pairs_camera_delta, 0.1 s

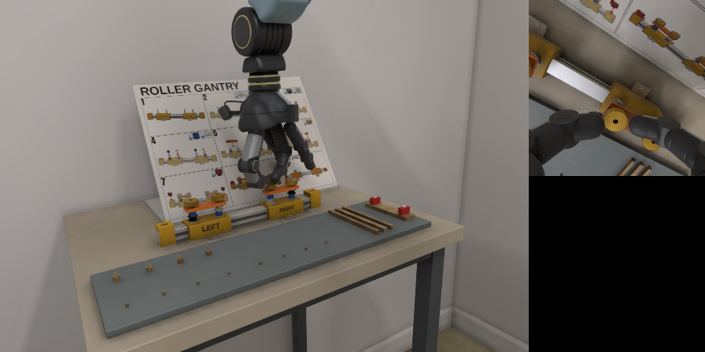R 10 14 743, 5 97 25, 51 -24 82, 23, tips 0 -24 157, 30 124 158, 0 22 161, -30 124 157. Camera 272, -5 -97 -26

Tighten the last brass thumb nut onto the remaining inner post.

position x=-1 y=+0 z=+0 rotation rx=+0.2 ry=+0.2 rz=+0.0 grip=+1 thumb thumb_x=+0 thumb_y=+0 thumb_z=+0 index index_x=+0 index_y=+1 index_z=-1 middle middle_x=+0 middle_y=+0 middle_z=+0 ring ring_x=+0 ring_y=+0 ring_z=+0
